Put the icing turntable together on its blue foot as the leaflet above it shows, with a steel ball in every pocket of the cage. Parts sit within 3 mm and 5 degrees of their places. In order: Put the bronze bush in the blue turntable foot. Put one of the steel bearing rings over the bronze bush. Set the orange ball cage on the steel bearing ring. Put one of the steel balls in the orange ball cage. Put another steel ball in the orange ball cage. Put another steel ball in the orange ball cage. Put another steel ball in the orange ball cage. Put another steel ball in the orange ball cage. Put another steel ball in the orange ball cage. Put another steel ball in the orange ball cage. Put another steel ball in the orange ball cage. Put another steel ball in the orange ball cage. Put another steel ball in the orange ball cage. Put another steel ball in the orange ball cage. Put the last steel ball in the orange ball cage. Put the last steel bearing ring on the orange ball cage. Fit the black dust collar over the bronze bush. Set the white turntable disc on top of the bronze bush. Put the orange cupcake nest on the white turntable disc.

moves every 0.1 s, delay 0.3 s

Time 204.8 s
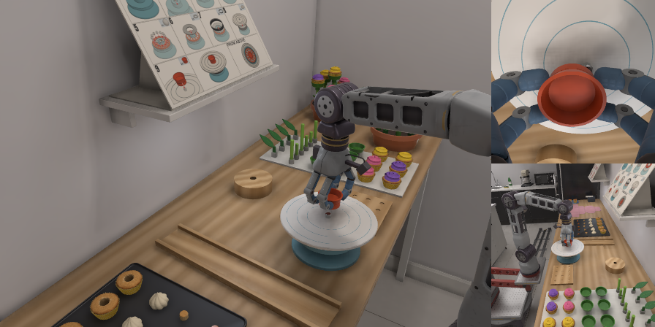C528 R547633445501600500430501429038t518472631i518526630m482526630r482473630e603563369

Rm500496499
Ri500497499
R501501501
R501503501
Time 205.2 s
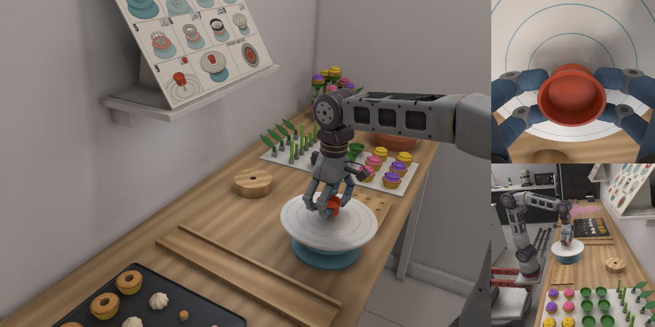C528 R546634441501600500430500429038t518472631i518526630m482526630r482473630e604563368

R500506500
R500508500
R500508500
R500507500
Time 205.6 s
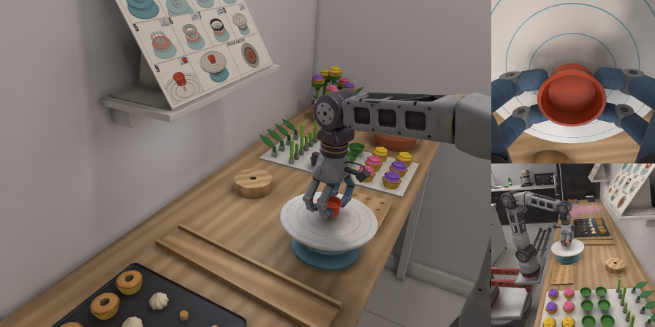C528 R546635442500600500430500429039t518472631i518526630m482526630r482473630e604563368

R500505500
hold
hold
hold
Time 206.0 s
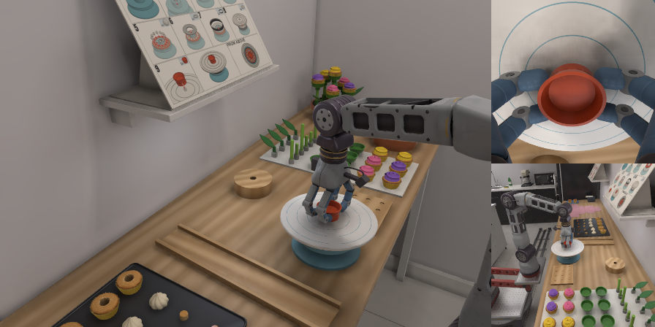C528 R546639442500600500430500429039t518472631i518526630m482526630r482473630e604563368

R500499500i500498499m500498499r500503499
Rt500499500i500499500m500499500r500501500
R500499500i500501500m500501500r500499500
R500499500t500499500
R500499500t500499500i500501500m500501500r500499500
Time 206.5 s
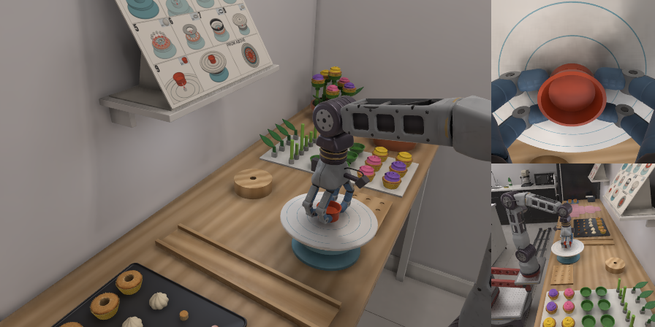C528 R546639442500600500430500429039t518472631i518526630m482526630r482473630e604563368

R500497500t500498500i500502500m500502500r500499500
R500487500t500494502i500506502m500506501r500495502
R500475499t500492506i500511507m500510506r500490507
R503461496t500493508i500511510m500511510r500490510
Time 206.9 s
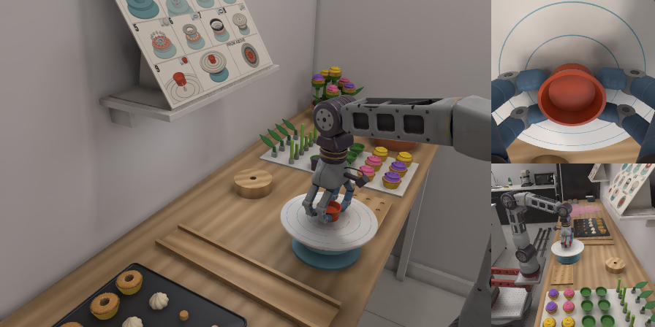C528 R546638442500600500430500429042t518470631i518528630m482527630r482471631e604563368

R507453491i500507508r500494507
R514453482m500503505
R519459474t501500502
R520469472t501499501
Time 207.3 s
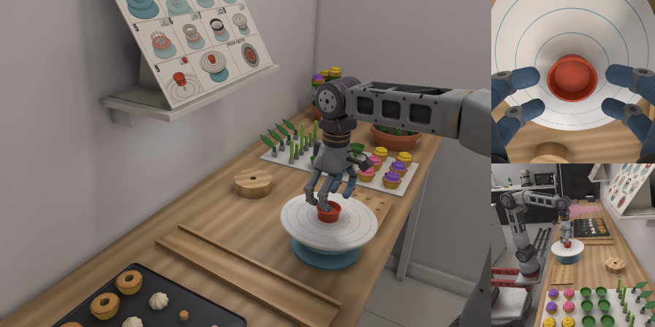C528 R547625440500600500430500429061t518462638i518539638m482538638r482461639e605563367

R518480475500499500500t501500500
R511491485
R504497495t500499500
hold
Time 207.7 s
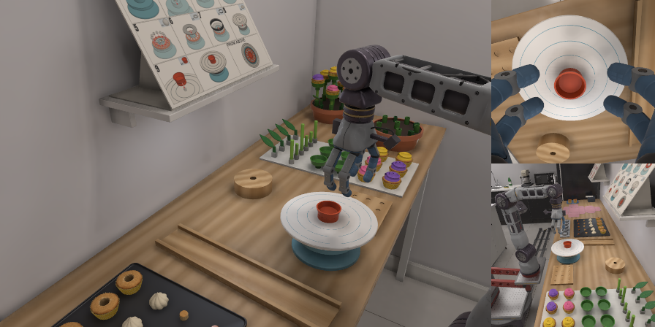C528 R555610430500600500430500429063t519461641i518540640m482540641r482460640e612564358

hold
hold
hold
hold
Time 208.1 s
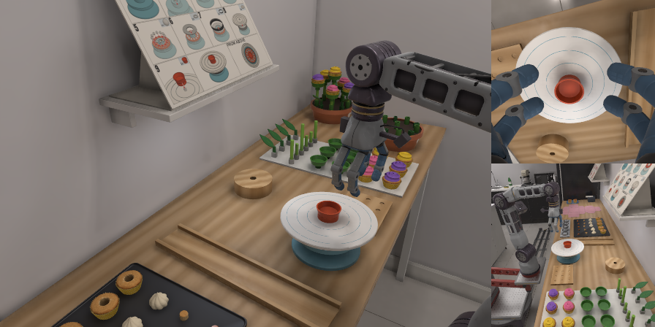C528 R557608428500600500431500428064t519460640i518540640m482540641r482460640e614565355

hold
hold
hold
hold
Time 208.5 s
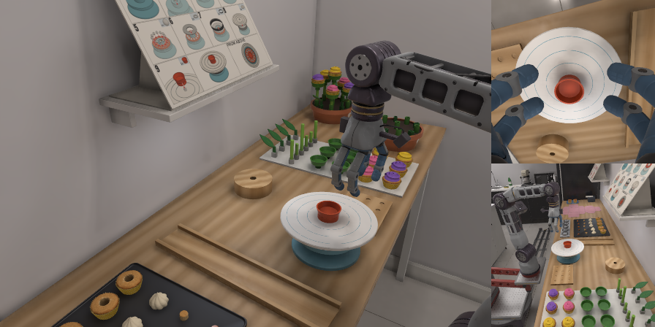C528 R557608428500600500430500428064t519460640i518540640m482540641r482460640e614565355

hold
hold
hold
hold
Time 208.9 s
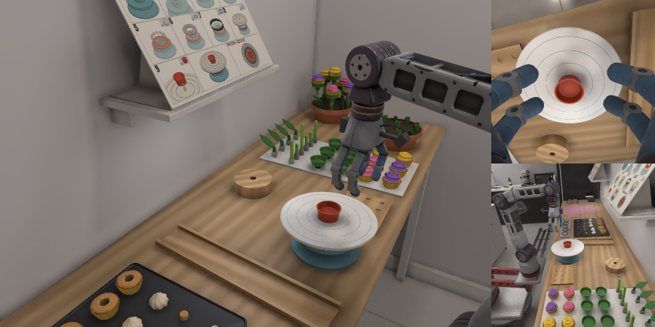C528 R557608428500600500430500428064t519460640i518540640m482540641r482460640e614565355

done
